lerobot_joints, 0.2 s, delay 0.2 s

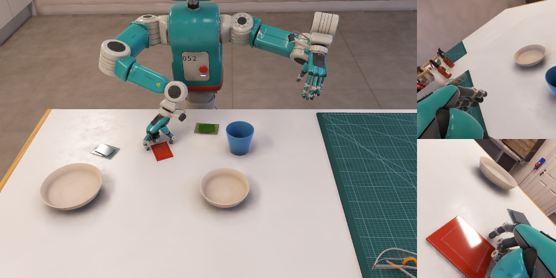R joints 104 23 -111 100 59 -93 152, 416 -84 803, 25 12 -96, 42 -91 -1, 39, tips 11 -2 76, 11 65 76, 4 29 49, -6 27 44, -14 26 39. L joints 69 66 -14 90 80 -96 24, 380 301 977, 3 -34 -94, -100 -9 0, 63, tips 10 8 81, 14 -69 82, 3 -70 83, -8 -70 80, -19 -69 68. Torso joints 238. Camera 1207 111 1501, -76 -5 -65, -4 100 -3
{"right_j1.pos": 104.3, "right_j2.pos": 22.7, "right_j3.pos": -110.9, "right_j4.pos": 99.7, "right_j5.pos": 58.8, "right_j6.pos": -92.8, "right_j7.pos": 151.6, "right_grip.pos": 62, "right_thumb_x.pos": 10.7, "right_thumb_y.pos": -2.2, "right_thumb_z.pos": 75.6, "right_index_x.pos": 10.6, "right_index_y.pos": 65.2, "right_index_z.pos": 76.3, "right_middle_x.pos": 4.0, "right_middle_y.pos": 28.9, "right_middle_z.pos": 49.2, "right_ring_x.pos": -6.5, "right_ring_y.pos": 26.6, "right_ring_z.pos": 43.8, "right_little_x.pos": -14.3, "right_little_y.pos": 25.8, "right_little_z.pos": 39.3, "left_j1.pos": 68.6, "left_j2.pos": 65.9, "left_j3.pos": -14.0, "left_j4.pos": 90.4, "left_j5.pos": 79.9, "left_j6.pos": -96.0, "left_j7.pos": 24.1, "left_grip.pos": 100, "left_thumb_x.pos": 9.9, "left_thumb_y.pos": 7.6, "left_thumb_z.pos": 81.3, "left_index_x.pos": 13.9, "left_index_y.pos": -69.4, "left_index_z.pos": 82.1, "left_middle_x.pos": 2.6, "left_middle_y.pos": -69.7, "left_middle_z.pos": 82.7, "left_ring_x.pos": -8.3, "left_ring_y.pos": -70.2, "left_ring_z.pos": 80.2, "left_little_x.pos": -18.6, "left_little_y.pos": -68.6, "left_little_z.pos": 67.6, "t1.pos": 237.8}

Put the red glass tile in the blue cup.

{"right_j1.pos": 103.9, "right_j2.pos": 22.5, "right_j3.pos": -111.2, "right_j4.pos": 99.4, "right_j5.pos": 58.5, "right_j6.pos": -92.6, "right_j7.pos": 151.8, "right_grip.pos": 42, "right_thumb_x.pos": 9.9, "right_thumb_y.pos": 6.0, "right_thumb_z.pos": 72.4, "right_index_x.pos": 9.8, "right_index_y.pos": 54.7, "right_index_z.pos": 73.1, "right_middle_x.pos": 4.0, "right_middle_y.pos": 28.9, "right_middle_z.pos": 49.3, "right_ring_x.pos": -6.5, "right_ring_y.pos": 26.6, "right_ring_z.pos": 43.9, "right_little_x.pos": -14.1, "right_little_y.pos": 25.8, "right_little_z.pos": 39.3, "left_j1.pos": 68.8, "left_j2.pos": 65.9, "left_j3.pos": -14.0, "left_j4.pos": 90.5, "left_j5.pos": 79.9, "left_j6.pos": -96.1, "left_j7.pos": 24.2, "left_grip.pos": 100, "left_thumb_x.pos": 9.9, "left_thumb_y.pos": 7.6, "left_thumb_z.pos": 81.4, "left_index_x.pos": 13.9, "left_index_y.pos": -69.4, "left_index_z.pos": 82.1, "left_middle_x.pos": 2.6, "left_middle_y.pos": -69.7, "left_middle_z.pos": 82.7, "left_ring_x.pos": -8.3, "left_ring_y.pos": -70.2, "left_ring_z.pos": 80.2, "left_little_x.pos": -18.6, "left_little_y.pos": -68.6, "left_little_z.pos": 67.6, "t1.pos": 237.6}
